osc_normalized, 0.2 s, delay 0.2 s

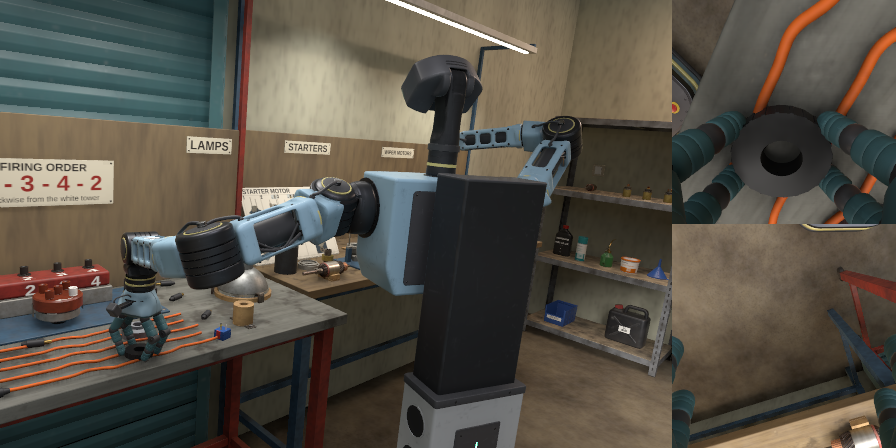R 394 -263 283, 0 0 -100, 0 100 0, 112, tips 19 -66 131, 19 66 131, -19 66 131, -19 -66 131. L 256 569 17, 0 0 -100, 66 76 0, 39, tips 19 26 130, 19 -29 131, -19 -31 132, -19 28 131. Base. Camera -813 641 507, 89 -42 -18, -41 -91 9

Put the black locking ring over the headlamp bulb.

[0.000, 0.000, 0.000, 0.000, 0.000, 0.000, -1.00, 0.000, 0.000, 0.000, 0.000, 0.000, 0.000, 0.000, 0.000, 0.000, 0.000, 0.000, 0.000, 0.148, -0.132, 0.177, -0.001, -0.001, 0.215, 0.57, 0.000, -0.022, -0.013, 0.000, 0.028, -0.019, 0.000, 0.031, -0.019, 0.000, -0.028, -0.019, 0.000, 0.000, 0.000]
